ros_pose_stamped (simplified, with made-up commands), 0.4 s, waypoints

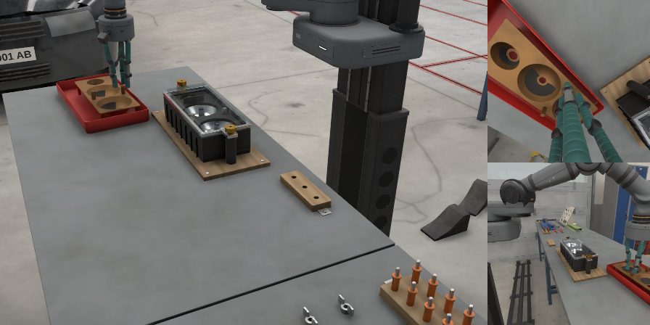R 618 -292 86, 2 0 -100, -100 -7 -2, 28. Base. Camera 948 1295 667, -37 -79 -48, -91 42 0
pose: {position: {x: 0.6177, y: -0.2918, z: 0.0864}, orientation: {x: -0.731, y: 0.683, z: -0.008, w: 0.007}}
gripper: {position: 0.0280}
base: {forward: 0.0000, left: 0.0000, turn_left: 0.000}

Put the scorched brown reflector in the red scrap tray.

pose: {position: {x: 0.5804, y: -0.2722, z: 0.1566}, orientation: {x: -0.731, y: 0.683, z: -0.006, w: 0.007}}
gripper: {position: 0.0747}
base: {forward: 0.0000, left: 0.0002, turn_left: 0.000}
